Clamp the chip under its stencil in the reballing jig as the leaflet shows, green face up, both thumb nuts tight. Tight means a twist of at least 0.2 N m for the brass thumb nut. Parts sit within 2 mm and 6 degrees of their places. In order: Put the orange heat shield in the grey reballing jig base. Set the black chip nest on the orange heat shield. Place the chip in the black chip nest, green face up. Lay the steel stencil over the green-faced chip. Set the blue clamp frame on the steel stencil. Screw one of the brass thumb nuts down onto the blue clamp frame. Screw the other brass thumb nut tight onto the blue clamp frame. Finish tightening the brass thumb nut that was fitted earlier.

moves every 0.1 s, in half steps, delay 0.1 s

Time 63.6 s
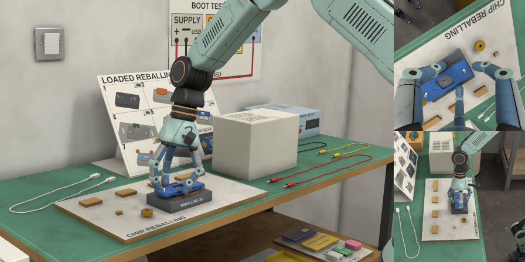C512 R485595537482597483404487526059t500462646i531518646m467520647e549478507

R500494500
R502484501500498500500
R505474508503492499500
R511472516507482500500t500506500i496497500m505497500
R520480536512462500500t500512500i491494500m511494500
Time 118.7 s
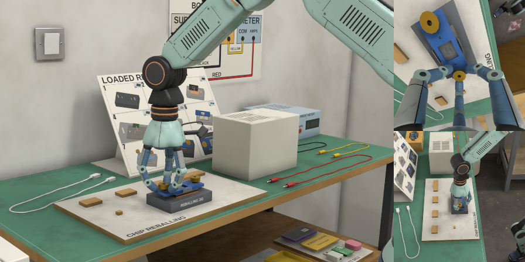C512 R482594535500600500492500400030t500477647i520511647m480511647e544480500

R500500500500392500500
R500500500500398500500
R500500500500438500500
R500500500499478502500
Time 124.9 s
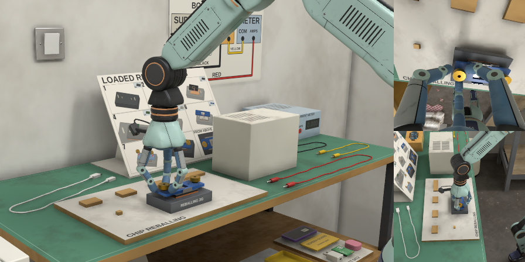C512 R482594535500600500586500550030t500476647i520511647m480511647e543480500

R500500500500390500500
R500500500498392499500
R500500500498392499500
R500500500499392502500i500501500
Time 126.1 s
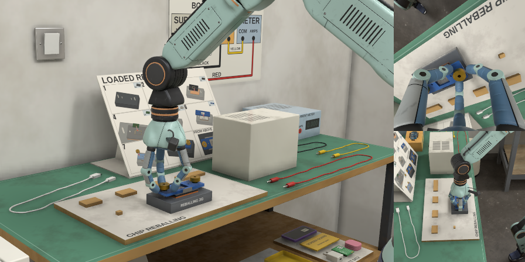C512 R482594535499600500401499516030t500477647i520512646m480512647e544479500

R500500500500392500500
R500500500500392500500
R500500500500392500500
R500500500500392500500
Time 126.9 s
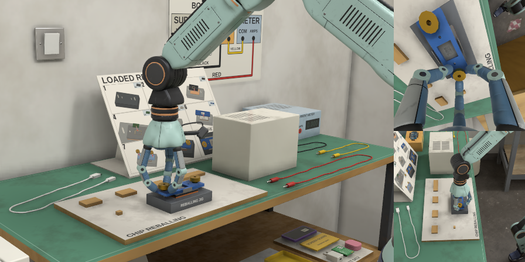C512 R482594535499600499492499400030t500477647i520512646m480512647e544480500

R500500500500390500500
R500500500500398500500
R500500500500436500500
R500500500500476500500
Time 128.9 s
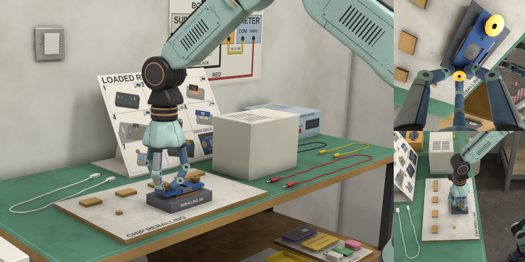C512 R482594535500600500563500423021t500482647i516509646m484510647e543480500

R500500500502608501500
R500500500500608500500
R500500500498608499500
R500500500500610500500
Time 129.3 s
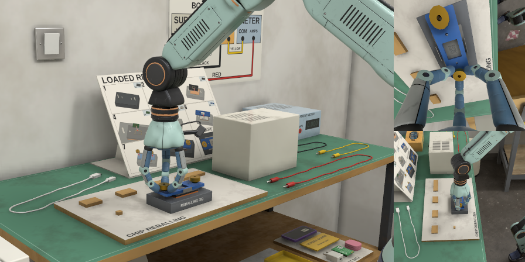C512 R482594535499600500488500401021t500482647i516509646m484510647e544479500

R500500500500608500500
R500500500500608500500
R500500500500608500500
R500500500500610500500
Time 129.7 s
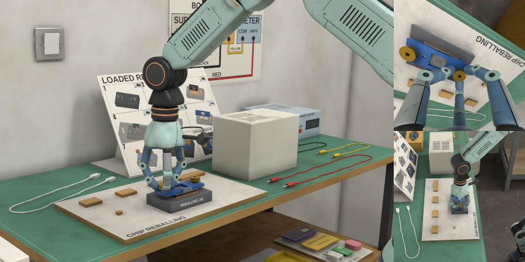C512 R482594535499600500419499441021t500482647i516509646m484510646e544480500

R500500500500608500500
R500500500500610500500
R500500500500608500500
R500500500500608500500
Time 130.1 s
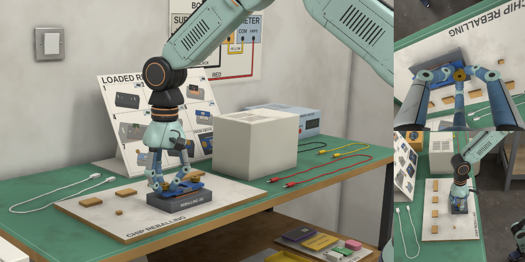C512 R482594535499600500402499520021t500482647i516509646m484510646e544479500

R500500500500608500500
R500500500500608500500
R500500500500608500500
R500500500500610500500
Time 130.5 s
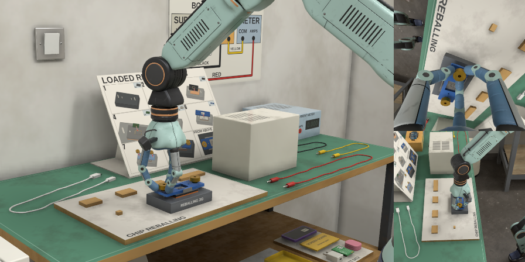C512 R482594535500600500448500585021t500482647i516509646m484510646e543480500

R500500500500608500500
R500500500500608500500
R500500500500610500500
R500500500500608500500
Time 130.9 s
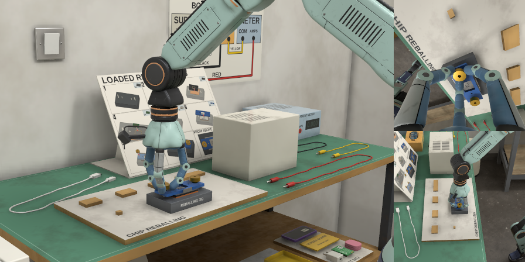C512 R482594535500600500528501596021t500482647i516509646m484510646e543480500

R500500500501610498500
R500500500501608498500
R500500500502610501500
R500500500502608501500m507494496
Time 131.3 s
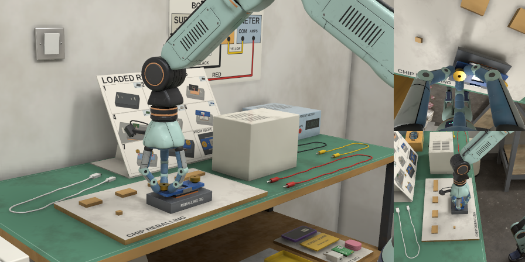C512 R482594535500600499589500545021t500482647i516509646m484510646e543480500

R500500500500602500500t500505498i494497497m505495497
R500500500500564500500t500502499i498499499m502498499
R501500503500522500500t500500499i499500500m498501501
Rt500497500i501501500m497503501
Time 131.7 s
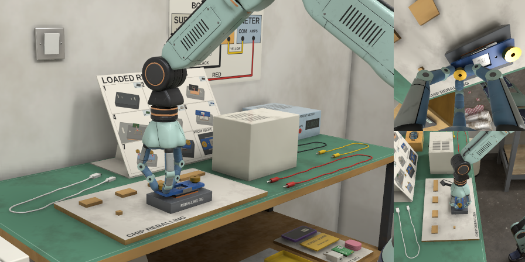C512 R482594535499600500598501479022t500482647i518510647m485509646e544480500

Rt500496500i502501500m497503500
hold
Rm498501500
hold
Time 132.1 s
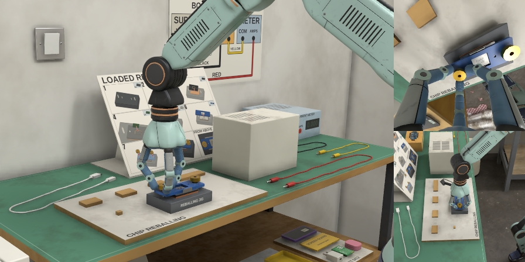C512 R482594535499600499597501477028t500478647i519511646m481512646e544480500

R500500500500492500500
R500500500500454500500
R500500500500414500500
R500500500500394500500
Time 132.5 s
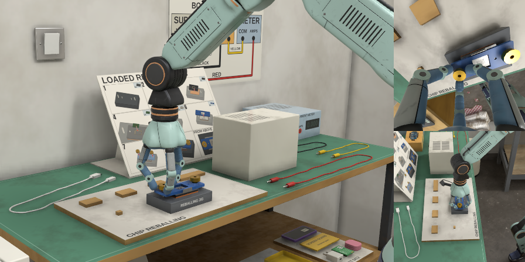C512 R482594535499600500600501492029t500477647i520511647m481512647e544480500

R500500500500392500500
R500500500500390500500
R500500500500390500500
R500500500500392500500
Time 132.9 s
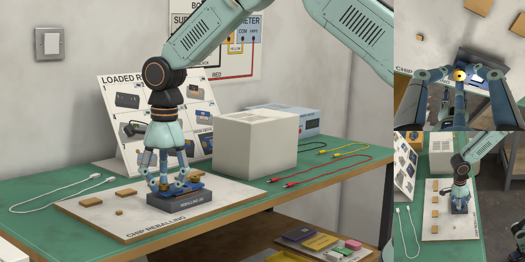C512 R482594535500600500575500567029t500477647i520511647m481512647e543480500

R500500500500394500500
R500500500500390500500
R500500500498392499500
R500500500498392499500
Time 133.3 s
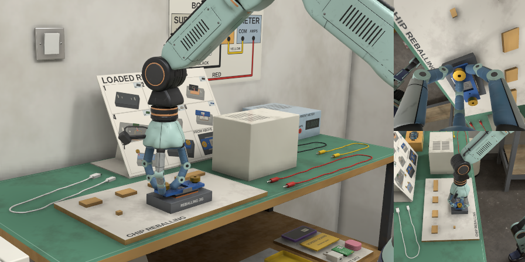C512 R482594535500600501502499600029t500477647i520511647m481512647e543480500

R500500500499392502500
R500500500499390502500
R500500500500390500500
R500500500500392500500
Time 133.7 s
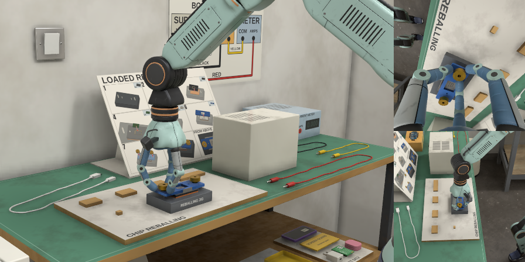C512 R482594535499600500428499569029t500477647i520511646m481512647e544479500

R500500500500392500500
R500500500500392500500
R500500500500390500500i500501500
R500500500500392500500
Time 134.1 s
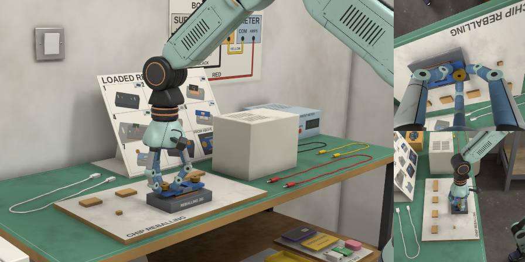C512 R482594535499600500400499494029t500477647i520511646m481512647e544479500

R500500500500390500500
R500500500500392500500
R500500500500392500500
R500500500500390500500
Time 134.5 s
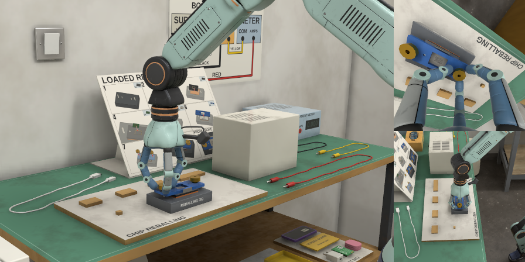C512 R482594535499600500436499423030t500477647i520512647m481512647e544479500

R500500500500390500500
R500500500500392500500
R500500500500390500500
R500500500500390500500
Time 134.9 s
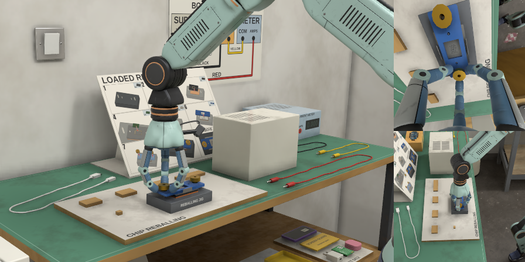C512 R482594535500600499512499401030t500477647i520512647m481512647e543480500

R500500500500398500500
R500500500500438500500
hold
hold
